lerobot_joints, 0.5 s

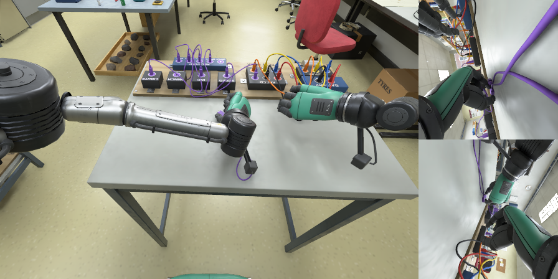R joints 98 81 -103 119 99 -12 -83, 557 -218 63, 83 2 -56, 1 100 5, 13, tips 15 27 124, 15 67 126, 7 43 74, -10 40 66, -22 39 59. L joints 96 12 -109 97 14 -77 40, 585 -41 12, 66 51 -55, -64 77 -5, 9, tips 15 -30 124, 15 -64 126, 7 -44 74, -10 -40 66, -21 -39 60. Torso joints 197. Base. Head 0 40. Camera 163 0 399, 64 0 -77, 0 -100 0
{"right_j1.pos": 97.7, "right_j2.pos": 80.6, "right_j3.pos": -103.0, "right_j4.pos": 118.8, "right_j5.pos": 98.6, "right_j6.pos": -11.7, "right_j7.pos": -83.5, "right_grip.pos": 13, "right_thumb_x.pos": 15.0, "right_thumb_y.pos": 27.0, "right_thumb_z.pos": 124.3, "right_index_x.pos": 15.0, "right_index_y.pos": 66.6, "right_index_z.pos": 125.7, "right_middle_x.pos": 6.6, "right_middle_y.pos": 43.2, "right_middle_z.pos": 74.3, "right_ring_x.pos": -9.9, "right_ring_y.pos": 40.2, "right_ring_z.pos": 66.0, "right_little_x.pos": -21.5, "right_little_y.pos": 39.3, "right_little_z.pos": 59.4, "left_j1.pos": 96.0, "left_j2.pos": 11.6, "left_j3.pos": -109.1, "left_j4.pos": 97.1, "left_j5.pos": 13.9, "left_j6.pos": -77.0, "left_j7.pos": 39.6, "left_grip.pos": 9, "left_thumb_x.pos": 15.0, "left_thumb_y.pos": -30.0, "left_thumb_z.pos": 124.3, "left_index_x.pos": 15.1, "left_index_y.pos": -63.6, "left_index_z.pos": 125.5, "left_middle_x.pos": 6.6, "left_middle_y.pos": -43.5, "left_middle_z.pos": 74.1, "left_ring_x.pos": -9.9, "left_ring_y.pos": -40.1, "left_ring_z.pos": 66.2, "left_little_x.pos": -21.2, "left_little_y.pos": -39.0, "left_little_z.pos": 60.1, "t1.pos": 197.1, "forward.pos": 0.0, "left.pos": 0.0, "turn_left.pos": 0.0, "pan.pos": 0.0, "tilt.pos": 39.9}

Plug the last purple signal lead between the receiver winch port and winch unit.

{"right_j1.pos": 97.6, "right_j2.pos": 80.5, "right_j3.pos": -102.9, "right_j4.pos": 118.5, "right_j5.pos": 98.9, "right_j6.pos": -11.7, "right_j7.pos": -83.8, "right_grip.pos": 13, "right_thumb_x.pos": 15.2, "right_thumb_y.pos": 26.6, "right_thumb_z.pos": 124.7, "right_index_x.pos": 14.5, "right_index_y.pos": 66.8, "right_index_z.pos": 125.7, "right_middle_x.pos": 6.6, "right_middle_y.pos": 43.3, "right_middle_z.pos": 73.5, "right_ring_x.pos": -9.9, "right_ring_y.pos": 40.2, "right_ring_z.pos": 65.6, "right_little_x.pos": -20.9, "right_little_y.pos": 39.6, "right_little_z.pos": 58.5, "left_j1.pos": 94.9, "left_j2.pos": 10.8, "left_j3.pos": -109.4, "left_j4.pos": 96.5, "left_j5.pos": 13.2, "left_j6.pos": -77.3, "left_j7.pos": 40.2, "left_grip.pos": 11, "left_thumb_x.pos": 14.6, "left_thumb_y.pos": -29.0, "left_thumb_z.pos": 124.6, "left_index_x.pos": 14.8, "left_index_y.pos": -64.8, "left_index_z.pos": 125.8, "left_middle_x.pos": 6.4, "left_middle_y.pos": -43.8, "left_middle_z.pos": 73.6, "left_ring_x.pos": -10.0, "left_ring_y.pos": -40.2, "left_ring_z.pos": 65.9, "left_little_x.pos": -21.2, "left_little_y.pos": -39.0, "left_little_z.pos": 59.1, "t1.pos": 197.0, "forward.pos": -0.1, "left.pos": 0.0, "turn_left.pos": 0.0, "pan.pos": 0.2, "tilt.pos": 39.8}
